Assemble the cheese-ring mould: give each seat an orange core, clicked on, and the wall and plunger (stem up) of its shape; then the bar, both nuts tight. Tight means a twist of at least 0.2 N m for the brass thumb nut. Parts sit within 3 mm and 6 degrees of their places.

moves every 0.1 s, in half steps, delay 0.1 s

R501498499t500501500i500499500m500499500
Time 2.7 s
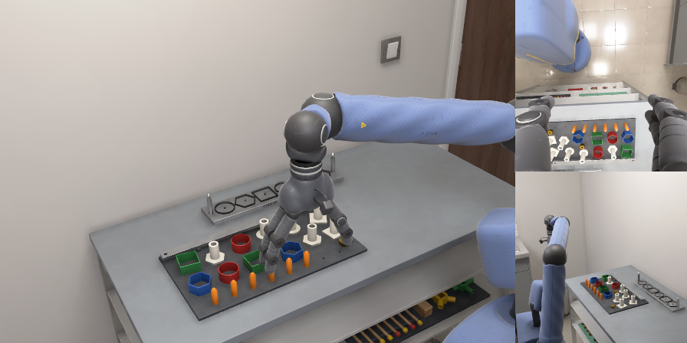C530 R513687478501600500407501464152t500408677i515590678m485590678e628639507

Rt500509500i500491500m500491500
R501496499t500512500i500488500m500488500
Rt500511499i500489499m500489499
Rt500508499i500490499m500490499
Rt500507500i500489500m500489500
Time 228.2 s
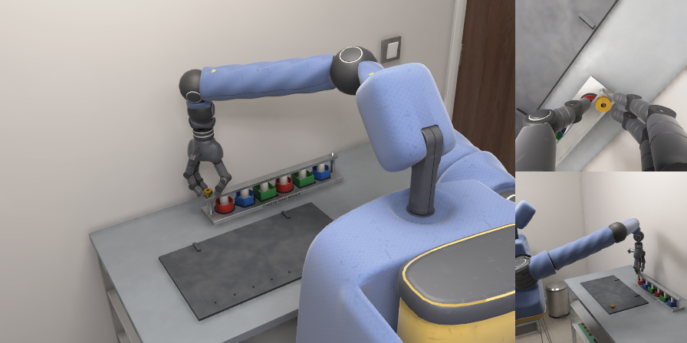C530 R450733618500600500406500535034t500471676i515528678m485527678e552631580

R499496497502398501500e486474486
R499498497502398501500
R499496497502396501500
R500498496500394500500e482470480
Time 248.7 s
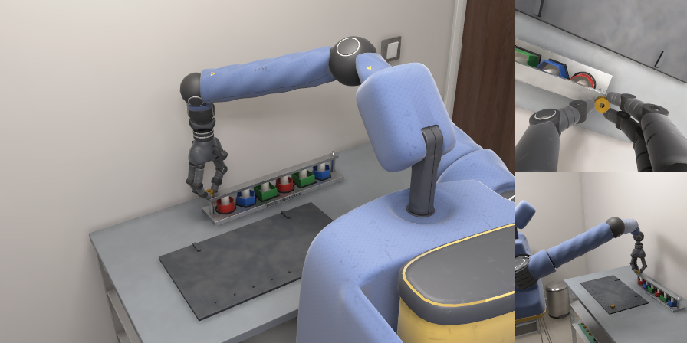C530 R450734618499600500424499435016t500479676i515519678m485515678e550623577

R499498497500554500500e493504497
R499498497500490500500e492506499
hold
hold
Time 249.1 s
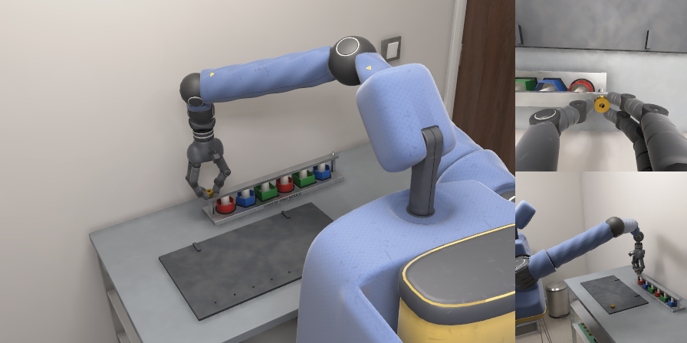C530 R450734618500600500417500444016t500478676i515518678m485514677e550624577

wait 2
Rt500511496i500490497m500492497
Rt500521491i500483494m500485494
Rt500530485i500476490m500478490
R499498497500502500500
R499496497500514500500e491498494
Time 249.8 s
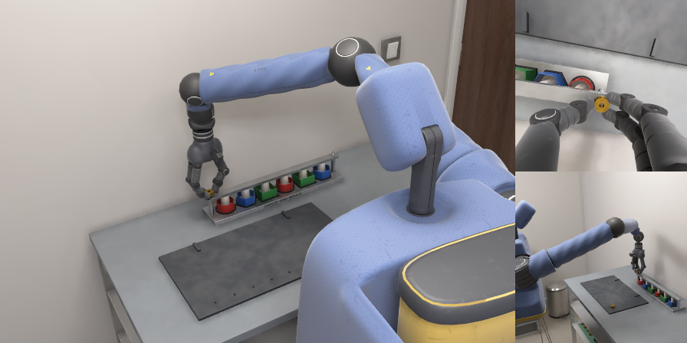C530 R450734618500600500417500444013t500479676i515518677m485513677e550624578

R499496497500528500500e490494492
R500496496501534498500i500476490
R500496496501534498500
R499496497500528500500
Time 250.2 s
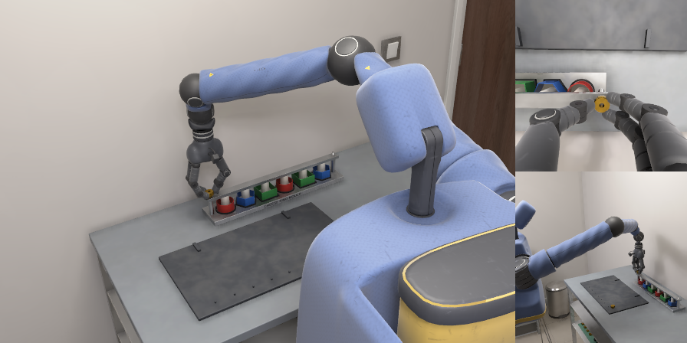C530 R450734618500600500407500463013t500479676i515518677m485513677e550623577

R499496497500520500500
R499496497500514500500
R499498497500496500500
hold
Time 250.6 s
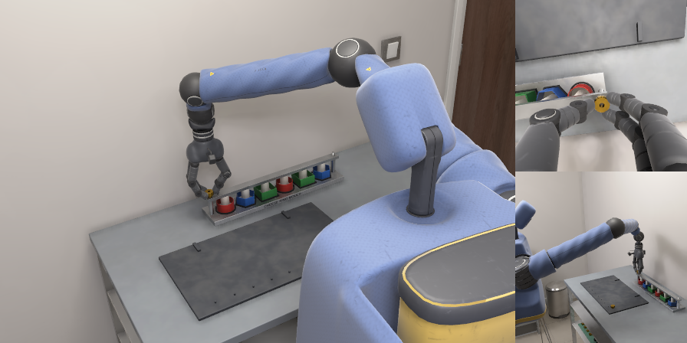C530 R450734618500600499404499471014t500479676i515518678m485513677e550625578

hold
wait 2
R500496496500498500500t500518492i500485494m500487494
R500496496500496500500t500503499i500497499m500498499
Rt500499500i500501500m500501500
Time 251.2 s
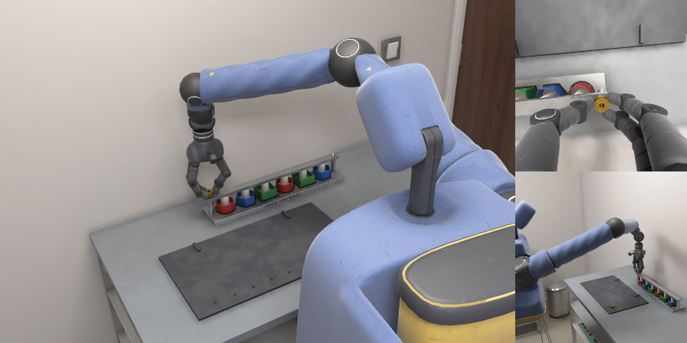C530 R450734618499600499406499466014t500479676i515518678m485513677e551624578

Rt500498500i500502500m500502500
R499498497t500497500i500503500m500503500
Rt500494500i500506500m500509500
Rt500491500i500508500m500515500
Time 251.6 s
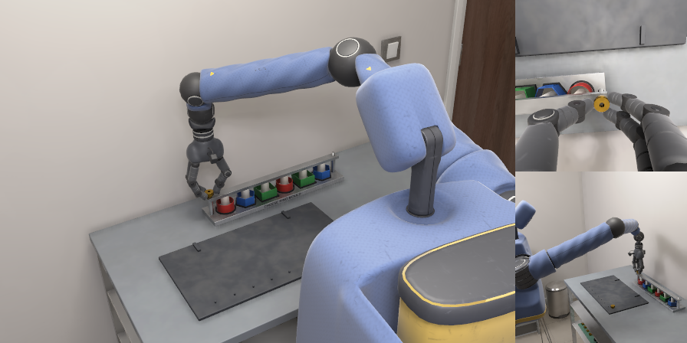C530 R450734618499600499406499465020t500476676i515521678m485515677e551624578

R501494498t500495500
R501482498t500499501i500503500m500507501
R502466496501498498500m500501501
R513456488503490499500
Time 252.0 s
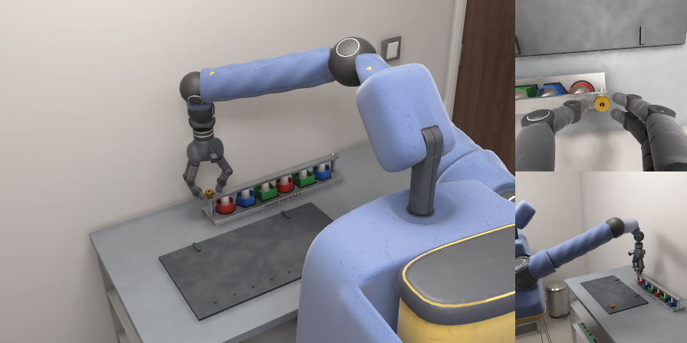C530 R450732618500600499406499465036t500470676i515528678m485529678e551622577

R530458480502482501500e527456496
R552478472500474500500e552456504
R569496463498468499500e568468512
R577508460498464499500
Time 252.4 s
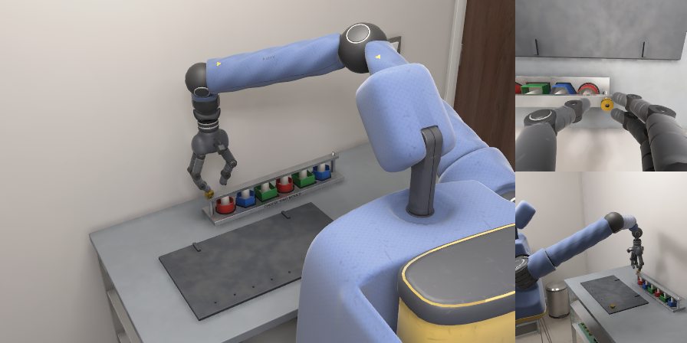C530 R456726614500600500411500454035t500470677i515528678m485528678e558614577

R577512458500460500500
R576512457500456500500
R577510458498454499500
R577512460498454499500e565480505
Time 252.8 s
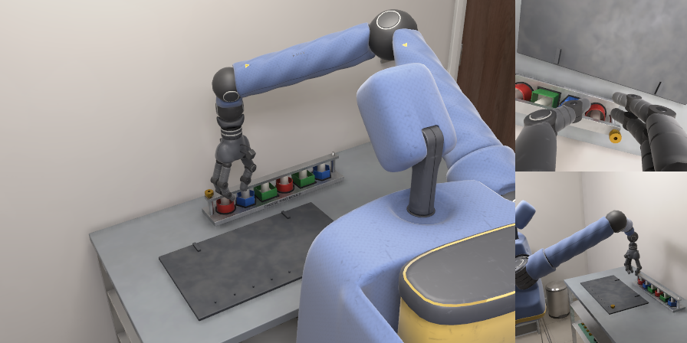C530 R473728606500600501429500430035t500470677i515528678m485528678e576609580

R577514460499452497500
R577512460501450498500
R577512458500450500500
R577510458498450499500
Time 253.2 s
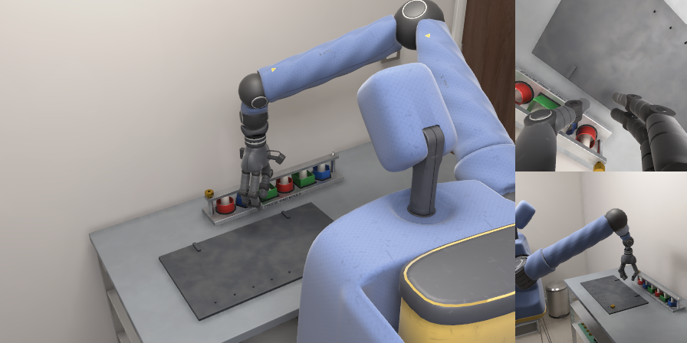C530 R490732598500600501458501409035t500470677i515528678m485528678e591604581

R577512460499450497500
R575512459499450497500e559484494
R576512457500450500500e562484491
R576512457500452500500
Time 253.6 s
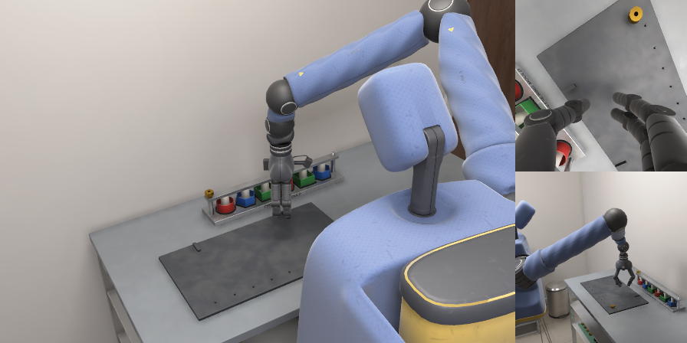C530 R507735590500600501495501400035t500470677i515528678m485528678e605600580

R579512461500454500500
R577512460499456497500
R577512460499458497500e569514500
R576512457498460499500e579522502
